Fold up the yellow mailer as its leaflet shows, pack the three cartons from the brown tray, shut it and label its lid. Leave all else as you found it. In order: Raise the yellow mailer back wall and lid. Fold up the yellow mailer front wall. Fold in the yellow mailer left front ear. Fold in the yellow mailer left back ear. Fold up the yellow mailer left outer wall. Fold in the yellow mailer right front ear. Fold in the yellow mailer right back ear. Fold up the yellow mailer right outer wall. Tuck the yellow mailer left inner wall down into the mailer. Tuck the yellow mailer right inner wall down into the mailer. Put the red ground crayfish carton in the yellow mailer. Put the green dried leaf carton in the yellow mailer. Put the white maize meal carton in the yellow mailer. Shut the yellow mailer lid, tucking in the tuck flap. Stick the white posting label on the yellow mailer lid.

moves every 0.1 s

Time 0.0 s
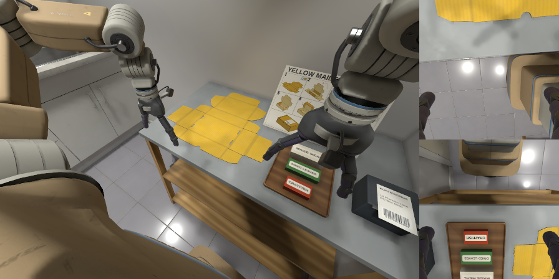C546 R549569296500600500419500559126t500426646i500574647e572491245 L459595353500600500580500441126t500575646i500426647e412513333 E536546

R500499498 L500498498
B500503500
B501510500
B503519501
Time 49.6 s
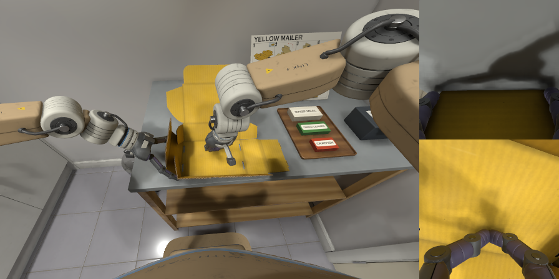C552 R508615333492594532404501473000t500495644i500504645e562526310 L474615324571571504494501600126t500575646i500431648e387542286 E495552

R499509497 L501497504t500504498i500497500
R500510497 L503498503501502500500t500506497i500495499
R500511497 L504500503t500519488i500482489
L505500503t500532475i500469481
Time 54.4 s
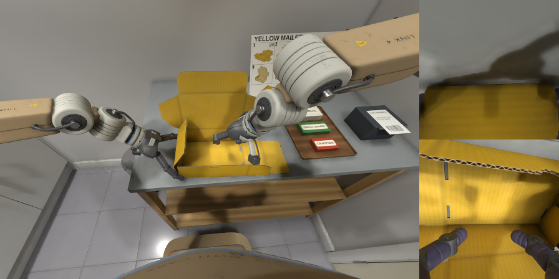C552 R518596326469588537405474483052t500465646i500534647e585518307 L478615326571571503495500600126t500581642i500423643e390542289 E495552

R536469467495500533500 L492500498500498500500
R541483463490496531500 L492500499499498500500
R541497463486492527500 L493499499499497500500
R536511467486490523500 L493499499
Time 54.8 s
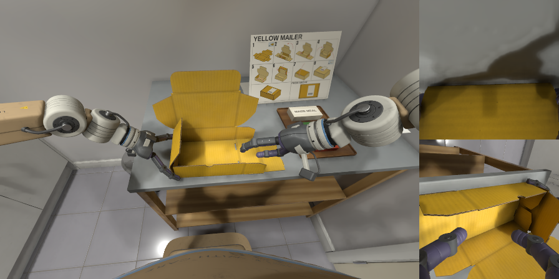C552 R531590313437574524423438485053t500465646i500535647e628532283 L475615326571571505493500600126t500581642i500423643e387543286 E495552

R529521475488491518500 L494500499
R517528485490494512500 L495500499500499500500
R507528494494496507500
R501518498497498503500 L498499499
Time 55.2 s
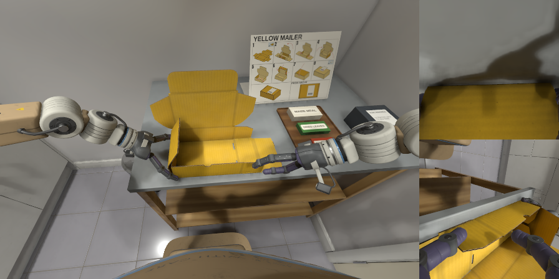C552 R539601305421561507438422488053t500465646i500535647e637541268 L473615326571571506491499600126t500581642i500423643e385543286 E495552

hold
R499500499
R499499499
hold
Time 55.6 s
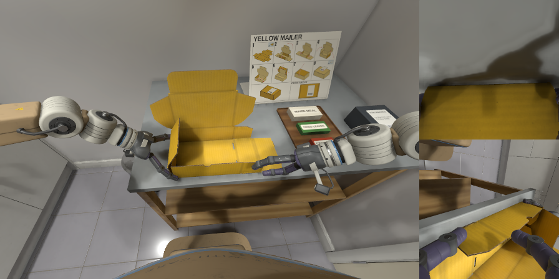C552 R539602305421561507438422488053t500465646i500535647e637541268 L473615326571571506491500600126t500581642i500423643e385543285 E495552

hold
R498499499 L499500499
R497498499 L498500499
hold
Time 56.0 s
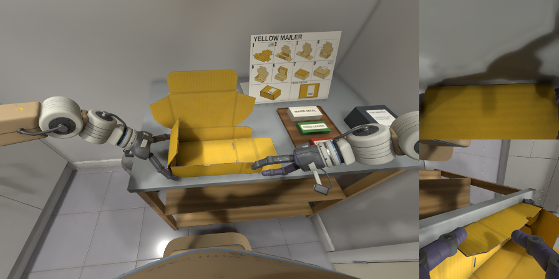C552 R538602305421561507438422488053t500465646i500535647e637542268 L473615326571571507491499600126t500581642i500423643e385543285 E495552

hold
hold
R490502496500502500500
R483505496500503500500 Lt500469509i500548508
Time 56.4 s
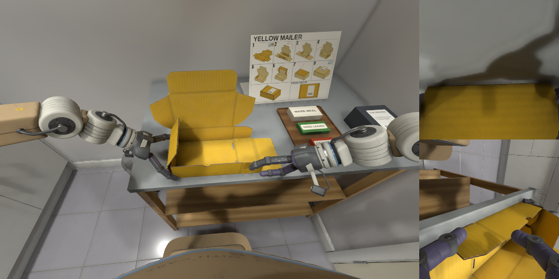C552 R536603305421561508438422489053t500465646i500535647e636542269 L473615326571571507491499600126t500581642i500423643e385543285 E495552

R488503506500501500500
R498500519500498501500e492497515
R499499527500495501500
R494499528500495501500
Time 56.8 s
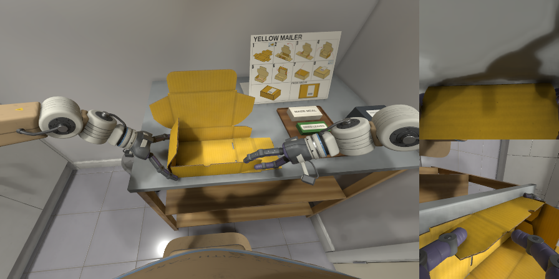C552 R534604313420560505440421487053t500465646i500535647e633542276 L472615326570571507491499600126t500581642i500423643e385543285 E495552

R485499526500495501500
R478499520500495500500
R473498514499494500500
R471498508499494500500
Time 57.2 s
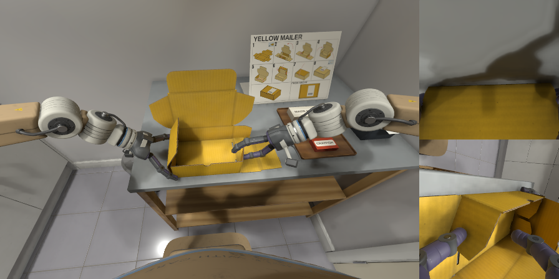C552 R525604321420560497441421483053t500465646i500535647e624543287 L472615326570571507491499600126t500581642i500423643e385543285 E495552

R471498500500493500500
R474499494501492500500
R477499488502492500500
R481499485503492500500
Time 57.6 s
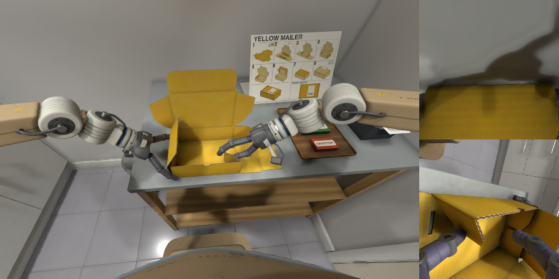C552 R514604318421560489443421476053t500465646i500535647e616544295 L473615325571571507491499600126t500581642i500423643e385543285 E495552

R487499485502493500500
R493499490501495501500
R504499502500502501500
R515499513498508500500 L501499498
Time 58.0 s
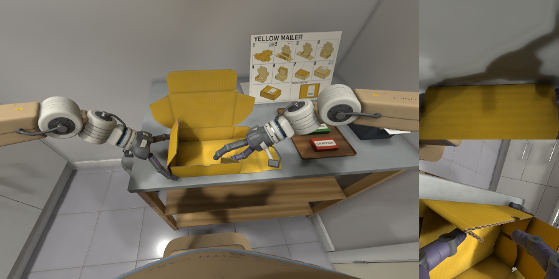C552 R513604317421560488445421474053t500465646i500535647e614544296 L473615325571571507491499600126t500581642i500423643e385543285 E495552

R524499516497511499500
R527499511498511499500
R528498502500509500500e520496483
R529498498502505501500
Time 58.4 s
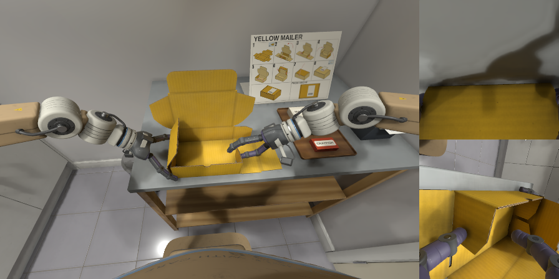C552 R525604321420560498441421483053t500465646i500535647e622543289 L473615325571571507491499600126t500581642i500423643e385543285 E495552

R530498506509497502500
R530499520517488502500 Lt500469509i500549508
R531500533523482503500
R529502541528480504500
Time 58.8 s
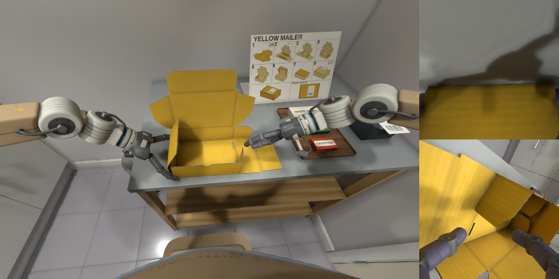C552 R538604331418557498450427453053t500465646i500535647e626542286 L473615325571571507491499600126t500581642i500423643e385543285 E495552

R518504544528481505500
R505505542525483505500
R485504531516490503500
R472502515506497500500
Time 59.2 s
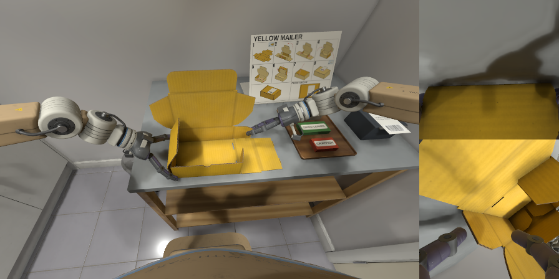C552 R537606346415553498467442425053t500465646i500535647e616543294 L473615325570571507491499600126t500581642i500423643e385543285 E495552

R480498495497503497500
R496495481490508495500
R500493475483512495500e513493491
R493492474479515496500e510495493
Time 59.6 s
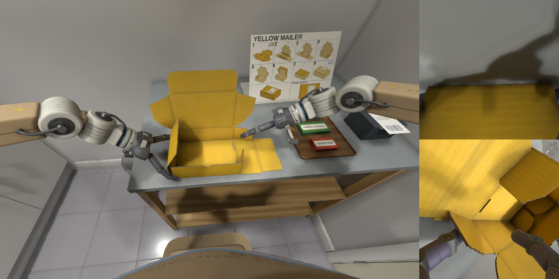C552 R534605339418557498454433442054t500464646i500535647e618542293 L473615325571571506492499600126t500581642i500423643e385543285 E495552

R484494476480516496500
R478495481485514496500
R473496484490511497500
R471497488495508497500t500502500
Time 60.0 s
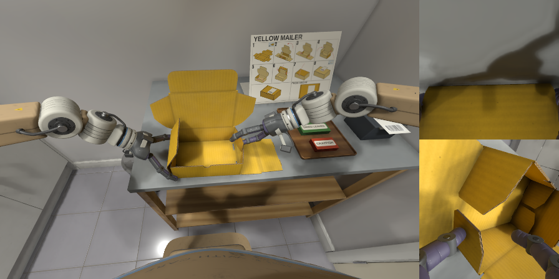C552 R524603332421562502442426466054t500464646i500535647e619542292 L473615325571571506492499600126t500581642i500423643e385543285 E495552

R469498494498508497500
R470499501498508497500
R473499507497510497500
R477499511497511497500
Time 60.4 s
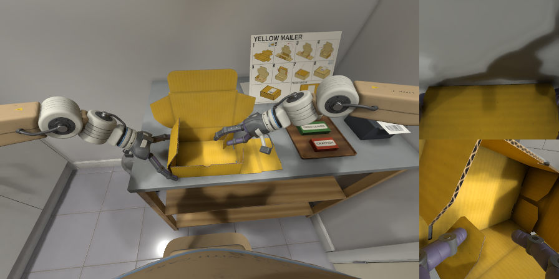C552 R513604334425566510434428477053t500465646i500535647e612543297 L473615325571571507491499600126t500582642i500423643e385543285 E495552

R483499511497509498500
R491499507498505499500
R505498496501497501500
R519498486504490502500
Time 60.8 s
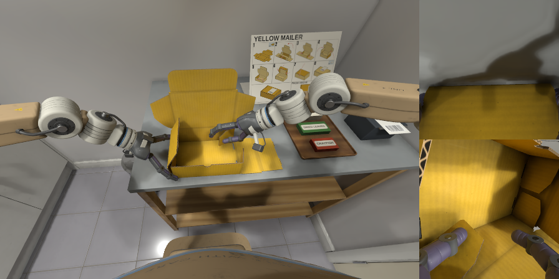C552 R511604335426566511433429479052t500466646i500535647e609544300 L473615325571570507491499600126t500582642i500424643e385543285 E495552

R529498485505488504500e523497485
R532498489504489504500
R532499498503490504500
R531499504502492504500t500499500
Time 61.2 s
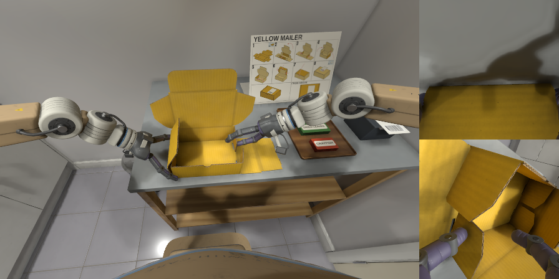C552 R524604332421561503442427465052t500466646i500535647e618543293 L473615325571571507491500600126t500582642i500424643e385543285 E495552

R530497502498499503500
R532493496494507502500
R541492493490514501500
R550494493488519501500
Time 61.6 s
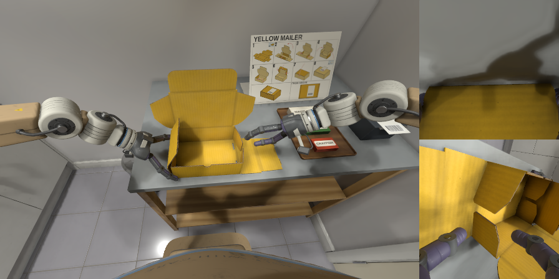C552 R540601331420560507440422481053t500465646i500535647e627542284 L473615325571571507491499600126t500582642i500424643e385543285 E495552

R552499494487521501500 Lt500470509i500549508
R549504496486521500500
R539504498489518500500
R528503499492513500500
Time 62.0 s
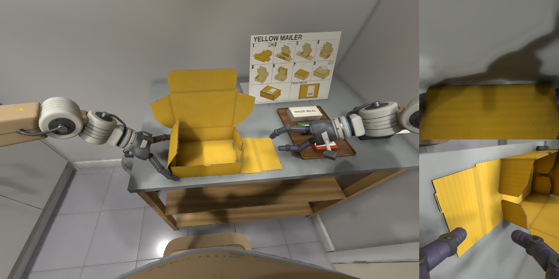C552 R559603330423561519440421512053t500465646i500535647e636541269 L473615325571571507491500600126t500582642i500424644e385543285 E495552

R515501499496507500500
hold
hold
hold
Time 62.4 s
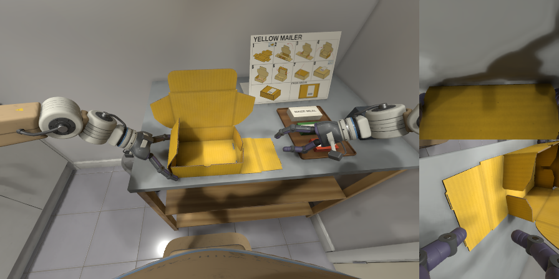C552 R562603330424561521441421516053t500465646i500535647e638541266 L473615325571571507491500600126t500582642i500424644e385543285 E495552

R498507499
R497515499
R496516499
R496510499500500500500
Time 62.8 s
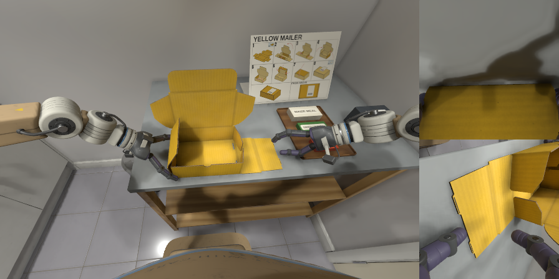C552 R561609330424561520441421516053t500465646i500535647e637543268 L473615325571571507491500600126t500582642i500424644e385543285 E495552

R495504499
R494500499
R493499499e497498507
R492499498
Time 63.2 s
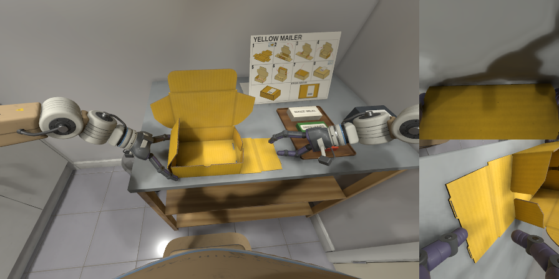C552 R559610331424562520441421516052t500466646i500535647e636543269 L473616325571571507491500600126t500582642i500424644e385543285 E495552

R493499498
R494498498t500498500
R495494498
R495490498
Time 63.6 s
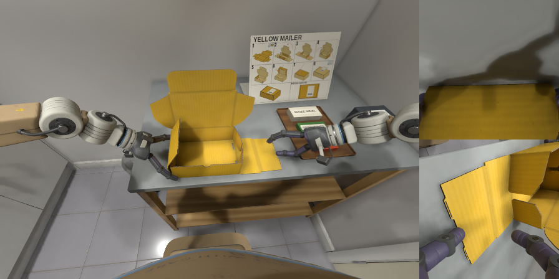C552 R557609330424562520440422516056t500462646i500535647e636543270 L472616325570571506491500600126t500582642i500424644e385543285 E495552

R495485499
R495483499t500503500
R494481499t500505500
R492478498t500506500
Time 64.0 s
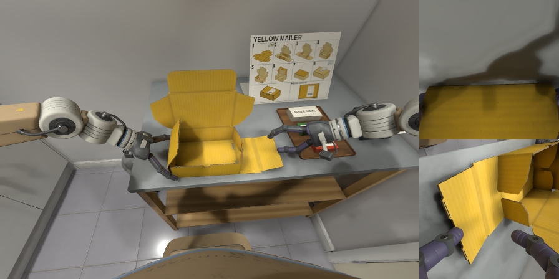C552 R556602330424562520440422516057t500461646i500535647e636541269 L472616325570571506491500600126t500582642i500424644e385543285 E495552

R485472498500498501500t500506500
R478466498500495501500t500506500
R473467497500493503500t500506500
R470471496501491505500
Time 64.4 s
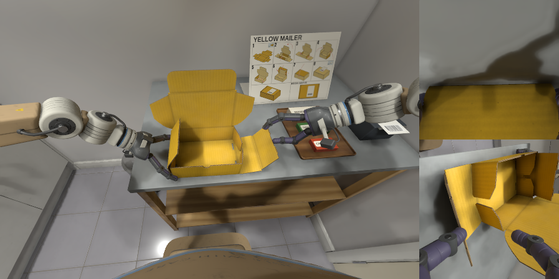C552 R549591330423561516440421513053t500465646i500535647e635538272 L472616326570571506491500600126t500582642i500423644e385543285 E495552

R468476496501490507500t500504500
R467481496501490507500
R466488496501491508500e487501522
R467494496500491508500t500501500 Le502498502
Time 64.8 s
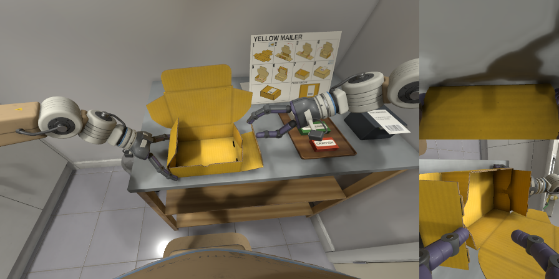C552 R534583328415552504448415503050t500468646i500535647e630537280 L472615325571570506491500600126t500582642i500423644e385542285 E495552

R473498497500493506500t500500499
R480501497500495504500t500498500
R490502498t500497500
R500501499
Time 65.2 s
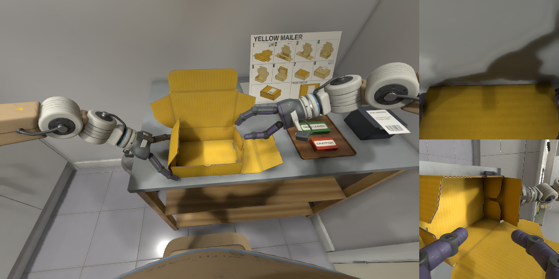C552 R527584327412548498452412500052t500466646i500535647e626539285 L473615325571571506491500600126t500582642i500424644e385542285 E495552

R520503500501500499500
R538507501501500498500
R545514502
R545522502
